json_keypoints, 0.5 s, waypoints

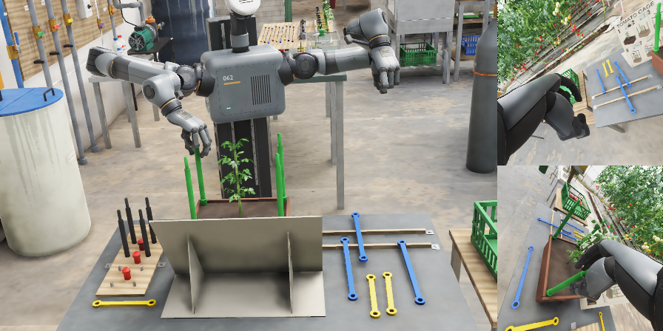R 481 -235 295, 6 2 -100, 70 71 6, 29, tips 17 24 123, 26 70 125, 6 70 124, -13 40 67. L 495 350 402, 0 0 -100, -100 2 0, 13, tips 17 -25 107, 26 -67 108, 6 -44 75, -13 -40 66. Base. Camera 2014 -355 910, -90 16 -40, 21 97 -8
{"right": {"points": [473.1, -237.8, 414.5, 463.5, -252.6, 293.3, 498.1, -217.7, 296.3], "thumb": [17.2, 23.9, 123.2], "index": [25.6, 69.6, 125.0], "middle": [5.6, 69.7, 124.3], "ring": [-13.1, 40.0, 66.6]}, "left": {"points": [495.1, 349.6, 522.0, 478.4, 350.0, 402.0, 511.8, 349.5, 402.0], "thumb": [17.5, -25.3, 107.1], "index": [25.8, -66.8, 108.4], "middle": [5.6, -43.6, 74.5], "ring": [-13.1, -40.2, 66.4]}, "base": [0.0, 0.0, 0.000]}

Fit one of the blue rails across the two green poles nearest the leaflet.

{"right": {"points": [477.0, -259.9, 481.9, 464.6, -274.5, 360.9, 502.8, -242.7, 363.4], "thumb": [17.2, 23.1, 123.3], "index": [25.5, 69.9, 124.6], "middle": [5.6, 69.8, 124.3], "ring": [-13.2, 40.2, 66.4]}, "left": {"points": [518.5, 324.9, 461.8, 501.7, 330.4, 341.9, 534.7, 320.3, 341.8], "thumb": [17.8, -25.3, 106.7], "index": [25.6, -67.1, 108.4], "middle": [5.6, -43.2, 74.5], "ring": [-12.9, -40.3, 66.7]}, "base": [0.0, 0.0, 0.001]}
